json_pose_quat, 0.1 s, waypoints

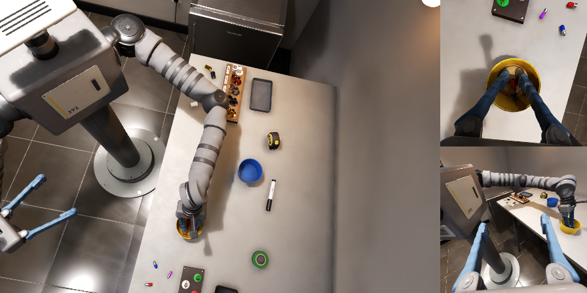R 340 -225 282, -9 96 -25, 99 11 3, 124. L 650 2 28, 26 -27 -93, -73 -69 0, 23. Camera 655 -17 1054, -16 30 -94, 66 74 12
{"right": {"position": [0.340, -0.225, 0.282], "rotation": [0.446, -0.521, -0.596, -0.419], "gripper": 0.124}, "left": {"position": [0.650, 0.002, 0.028], "rotation": [0.076, 0.901, -0.389, 0.177], "gripper": 0.023}}

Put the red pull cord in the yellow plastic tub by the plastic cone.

{"left": {"position": [0.650, 0.002, 0.048]}}
